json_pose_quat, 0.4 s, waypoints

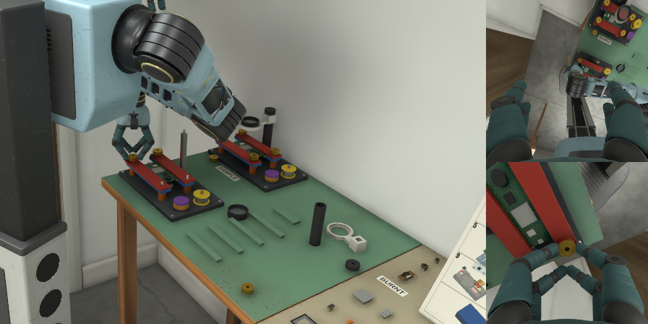R 350 74 66, -1 0 -100, -67 74 0, 19, tips 19 -18 131, 19 18 131, -19 6 127, -19 -7 127. L 397 108 438, 0 0 -100, 0 -100 0, 112, tips 19 66 131, 19 -66 131, -19 -66 131, -19 66 131. Base. Camera -736 -825 759, 79 42 -45, 50 -86 8
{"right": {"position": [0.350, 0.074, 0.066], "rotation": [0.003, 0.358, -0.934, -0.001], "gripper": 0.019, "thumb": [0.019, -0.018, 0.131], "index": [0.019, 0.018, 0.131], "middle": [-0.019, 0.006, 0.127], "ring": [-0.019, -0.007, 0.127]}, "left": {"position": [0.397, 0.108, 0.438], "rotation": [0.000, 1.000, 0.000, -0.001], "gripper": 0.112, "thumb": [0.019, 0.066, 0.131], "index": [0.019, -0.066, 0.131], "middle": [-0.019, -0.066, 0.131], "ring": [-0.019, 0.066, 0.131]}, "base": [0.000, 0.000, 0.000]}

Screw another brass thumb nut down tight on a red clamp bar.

{"right": {"position": [0.355, 0.061, 0.066], "rotation": [0.002, -0.010, -1.000, 0.000], "gripper": 0.003, "thumb": [0.019, -0.008, 0.128], "index": [0.020, 0.002, 0.125], "middle": [-0.019, 0.003, 0.126], "ring": [-0.019, -0.005, 0.126]}, "left": {"position": [0.398, 0.108, 0.438], "rotation": [0.000, 1.000, 0.000, 0.000]}}
